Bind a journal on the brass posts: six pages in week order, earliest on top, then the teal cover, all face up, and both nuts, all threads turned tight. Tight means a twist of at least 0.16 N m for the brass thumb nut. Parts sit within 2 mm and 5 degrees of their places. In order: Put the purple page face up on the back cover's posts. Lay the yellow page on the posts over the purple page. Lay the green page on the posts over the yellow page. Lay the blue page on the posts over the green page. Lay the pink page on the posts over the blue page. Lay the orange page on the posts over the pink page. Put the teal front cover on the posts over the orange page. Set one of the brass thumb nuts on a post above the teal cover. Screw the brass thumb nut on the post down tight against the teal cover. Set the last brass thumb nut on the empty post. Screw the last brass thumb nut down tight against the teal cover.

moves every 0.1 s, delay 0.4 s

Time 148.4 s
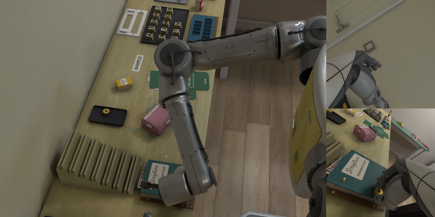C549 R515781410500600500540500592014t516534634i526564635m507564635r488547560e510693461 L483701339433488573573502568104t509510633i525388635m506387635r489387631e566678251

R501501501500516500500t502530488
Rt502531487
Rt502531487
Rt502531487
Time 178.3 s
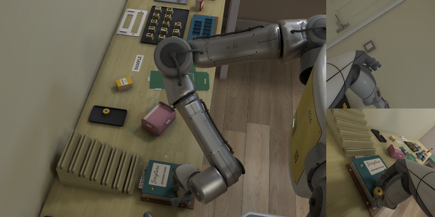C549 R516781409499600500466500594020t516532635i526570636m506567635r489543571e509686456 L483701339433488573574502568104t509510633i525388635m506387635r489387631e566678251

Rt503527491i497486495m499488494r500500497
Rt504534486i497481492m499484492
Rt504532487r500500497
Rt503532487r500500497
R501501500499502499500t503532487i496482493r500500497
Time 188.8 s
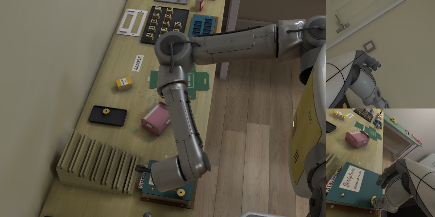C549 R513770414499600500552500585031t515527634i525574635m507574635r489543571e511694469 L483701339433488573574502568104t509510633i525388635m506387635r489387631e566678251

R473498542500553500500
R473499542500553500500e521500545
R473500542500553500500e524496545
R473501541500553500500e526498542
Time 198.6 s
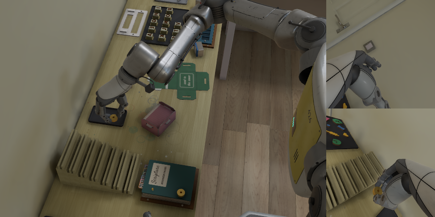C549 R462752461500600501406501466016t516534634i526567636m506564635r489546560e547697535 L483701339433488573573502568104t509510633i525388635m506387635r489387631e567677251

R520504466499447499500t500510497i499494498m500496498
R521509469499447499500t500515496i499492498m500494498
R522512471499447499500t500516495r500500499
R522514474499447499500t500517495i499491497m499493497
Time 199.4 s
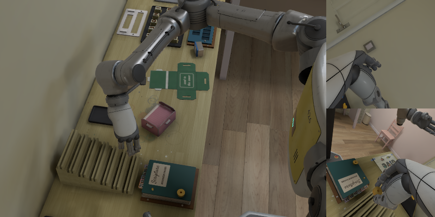C549 R479753430499600501538501408016t516534634i526567636m507564635r489546561e527689517 L483701339433488573573502568104t509510633i525388635m506387635r489387631e567677251

R518518482500447500500t500516495i498491497m500494498e485507447
R517516485501447500500t500514496i498492497m500495498e486497448
R515513486501447500500t500512497i498493498m500496498e486481449
R512511489501448500500t499510497i499494498e488470453
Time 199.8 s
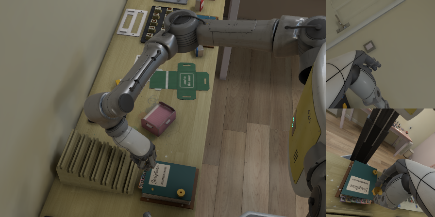C549 R487760421500600499592500460016t516533634i526566635m507564635r489546560e517694496 L483701339433488573573502568104t509510633i525388635m506387635r489387631e567677251

R510509491500448500500t499510497e492474459
R508506495500448500500t499509497m500497499e496484470
R506504497500448501500t499511497e498491479
R504503498500453501500t500513496i499493498m500496498e499495487
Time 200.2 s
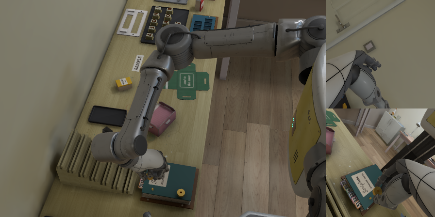C549 R493767414500600500593500536016t516533634i525567635m507564635r489546560e511692476 L483701339433488573573502568104t509510633i525388635m506387635r489387631e567678251

R504502498500460501500t500516495i498491497m499494497e499494490
R503501498500472500500t500516495
R503500498500483500500t500517495i498490497m499494498
R502500500500492500500t500518494m500493497
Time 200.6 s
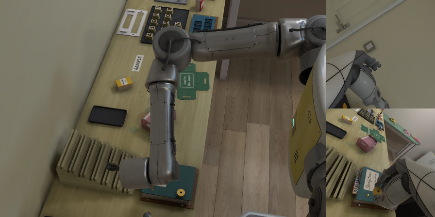C549 R496770412500600500543500590016t516533634i526566635m507564635r489546560e509684463 L483701339433488573573502568104t509510633i525388635m506387635r489387631e567678251

Rt500513496i499492497m500495498
Rt499513496m500496498
Rt499512497
R501501501t499513496
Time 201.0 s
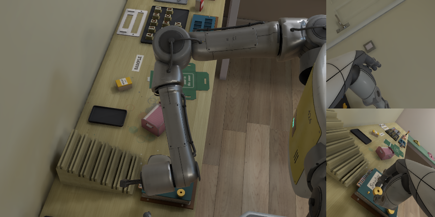C549 R497771411501600500507500600015t516534634i525567635m506564635r489546560e509682461 L483701339433488573574502568104t509510633i525388635m506387635r489387631e566678251

R499506503500500501500t499515496i499491498m500495498
R498512506t500516495
R497516507t500516495
R498517506t499514496
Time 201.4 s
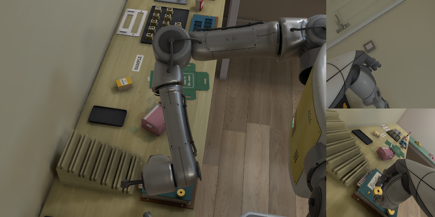C549 R497771411501600500506500600016t516533634i525566635m507564635r489546560e509681461 L483701339433488573573502568104t509510633i525388635m506387635r489387631e567678251

R500512503t499512496
R501507501t499511497i498492497m500496499
R501503500t499510497
R501502501t499511498i499493498m500497499
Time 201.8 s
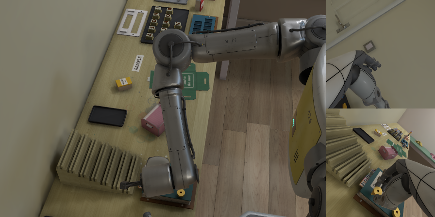C549 R495776413500600500506500600015t516534634i526567636m507564635r489546560e509685461 L483701339433488573573502568104t509510633i525388635m506387635r489387631e567678251

R501502501t499511498
R501502501t499511497
R501501501t499509497i499494498
R502501501499502500500t498507498i499495498m500498499
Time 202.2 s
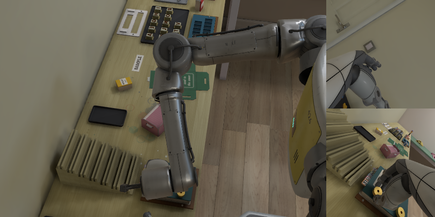C549 R495780413500600500506500600016t516533634i525566635m507564635r489546560e509687461 L483701339433488573573502568104t509510633i525388635m506387635r489387631e567678251

R502501500499511500500t498505499i499496499m500499500r500500501
R501500500500523500500t499507498i499495498r500499502
R501500500500537500500t499511497i498493498m499497499
R501501500500548500500t499512497m499496498r499500500
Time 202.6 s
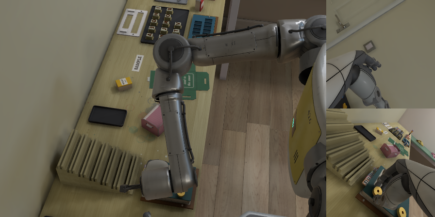C549 R495781413500600500506500600016t516533634i526566635m507564635r489546560e510688461 L483701339433488573573502568104t509510633i525388635m506387635r489387631e567678251

R500500500500553500500t499513497i498492498m499495498e503512508
R500500501499554500500t499514496
R500500501499554500500t499515496i499491497r500501499e503510521
R500500502499555499500t499513496i499492497
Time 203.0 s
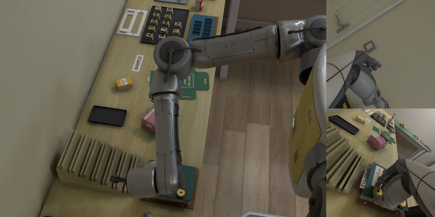C549 R495781413499600500545500589016t516533634i526566635m507564635r489546562e510691462 L483701339433488573573502568104t509510633i525388635m506387635r489387631e567678251

R501500502499555499500t499511497i499493498m500497499e505506534
R500500502499555499500t499510497i499494498
R501500502499554500500t499510497m500498499
R501500502499554500500t499510497e514502548
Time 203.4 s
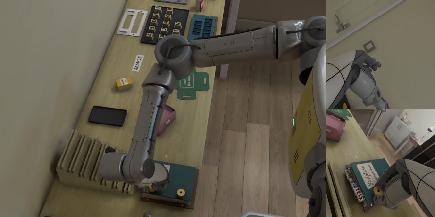C549 R494781413499600500595501531015t516533634i526566635m506564635r488547561e511695468 L483701339433488573574502568104t509510633i525388635m506387635r489387631e567678251

R501500503499555500500t499511497
R501500503499554500500t499514496i499493498m500496499e517494546
R502500503499550500500t499516495i498491497m500495498
R502500503499546500500t499517495
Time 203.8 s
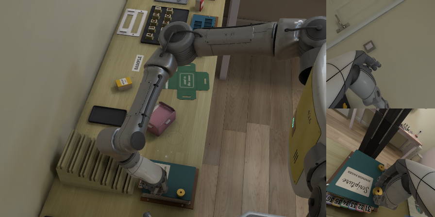C549 R494781413499600500593501463016t516533634i526566635m506564635r489547560e514698485 L483701339433488573574502568104t509510633i525388635m506387635r489387631e567677251

R502500502499543500500t499516495e516502528
R503500502498542500500t499516495e525527529
R504500501498542501500t499516495i499490497m500494498
R504500501499546501500t499516495
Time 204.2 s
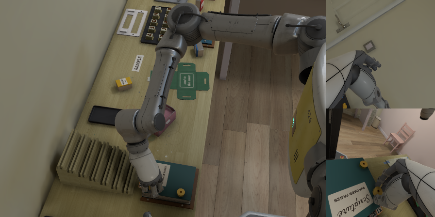C549 R494781414500600502533502406015t516533634i525566635m507564635r489547560e520694503 L483701339433488573574502568104t509510633i525388635m506387635r489387631e567677251

R504500500499551501500t499516495
R504500500499555501500t499516495
R504500500500555501500t499515496
R504500499500555501500t498514496m500494498
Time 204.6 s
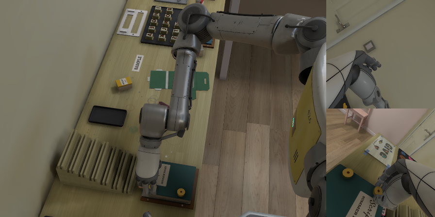C549 R494781414500600501472501404015t516534634i526566635m507564635r489547560e530703515 L483701340433488573574502568104t509510633i525388635m506387635r489387631e567677251

R503499499500555501500t498513496e515549453
R503499499500552501500t498512497i498492498m500495498
R503499499501548501500t498511497m500496498
R504499499501540500500t498510497e503524450
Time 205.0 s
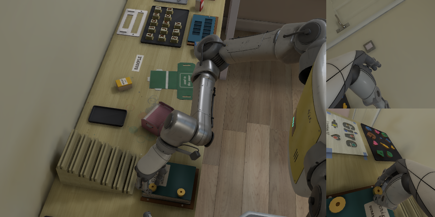C549 R494781414501600500418501443015t516534634i526567635m507564635r489547560e545732512 L483701340433488573574502568104t509510633i525388635m506387635r489387631e567677251

R503499499501532500500t498509498i499493498m500497499e501515460
R503499500501519500500t497507498i499493498
Rt497506498
R502500500t498505499i499494498m499497499r500499500
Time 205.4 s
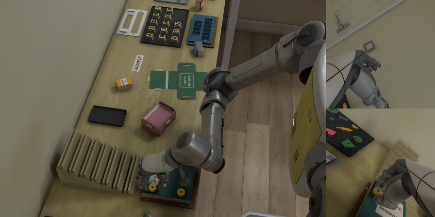C549 R495781414500600499402500522016t516534634i525567636m507565635r489547560e551750492 L483701339433488573573502568104t509510633i525388635m506387635r489387631e567677251

Rt498504499r500499501
Rt498504499i499495499m500498499
R502499500t499502500i500498500m500499500
R502498500500499500500t500500499i500501500m501500500r500501499
